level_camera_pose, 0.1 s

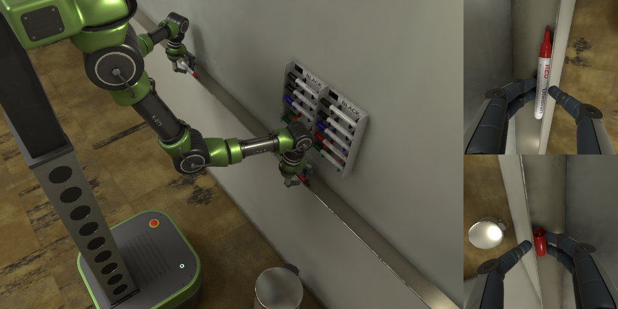R 223 1142 900, 39 88 26, 73 -47 50, 20, tips 0 -23 146, 12 14 147, -12 14 147. L -223 1143 1544, 33 92 23, -76 40 -52, 19, tips 0 21 146, 12 -15 147, -12 -15 147. Base. Camera 1153, -1 75 66, 100 2 0
R556786475539588526573453550020t500500500i500500500m500500500 L444786636533592523424540448019t500500500i500500500m500500500 B500500500

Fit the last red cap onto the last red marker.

R555785475539588526573453550004t500509497i500494497m500494497 L444785636532592522424539448002t500498499i500506500m500506500
